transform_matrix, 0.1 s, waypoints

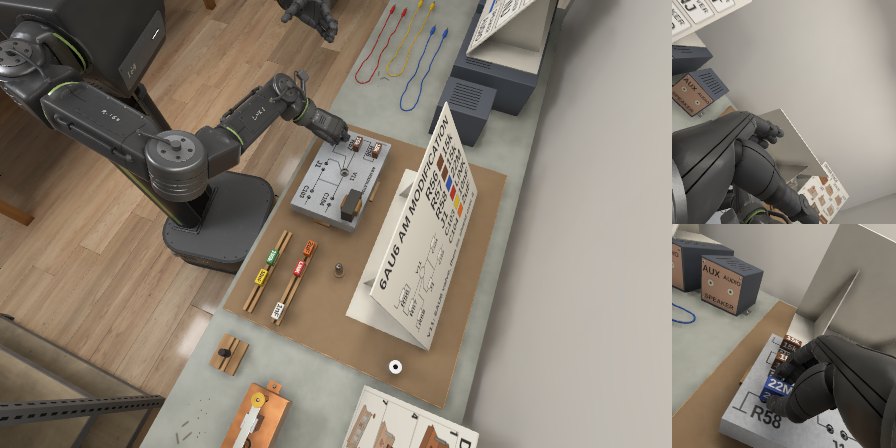R 568 10 81, 17 30 -94, 96 -25 9, 11, tips 13 24 104, 21 48 106, 5 49 105, -8 35 47, -18 35 43. L 492 85 327, 17 -98 12, -97 -14 18, 81, tips 13 10 103, 18 -89 104, 3 -89 105, -11 -90 102, -24 -88 86. Base. Camera 714 -563 820, -12 40 -91, 97 23 -2
right matrix: 0.210 0.963 0.168 0.568 0.921 -0.252 0.297 0.010 0.328 0.093 -0.940 0.081; gripper: 0.011; thumb: 0.013 0.024 0.104; index: 0.021 0.048 0.106; middle: 0.005 0.049 0.105; ring: -0.008 0.035 0.047; little: -0.018 0.035 0.043
left matrix: 0.163 -0.972 0.168 0.492 0.148 -0.144 -0.978 0.085 0.975 0.185 0.121 0.327; gripper: 0.081; thumb: 0.013 0.010 0.103; index: 0.018 -0.089 0.104; middle: 0.003 -0.089 0.105; ring: -0.011 -0.090 0.102; little: -0.024 -0.088 0.086
base: 0.000 0.000 0.000

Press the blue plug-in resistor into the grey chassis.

right matrix: 0.203 0.964 0.170 0.568 0.923 -0.246 0.295 0.010 0.326 0.097 -0.940 0.077; gripper: 0.000; thumb: 0.015 0.038 0.100; index: 0.018 0.041 0.103; middle: 0.004 0.043 0.102; ring: -0.009 0.035 0.047; little: -0.018 0.034 0.043
left matrix: 0.163 -0.972 0.167 0.492 0.148 -0.144 -0.979 0.085 0.976 0.184 0.120 0.327
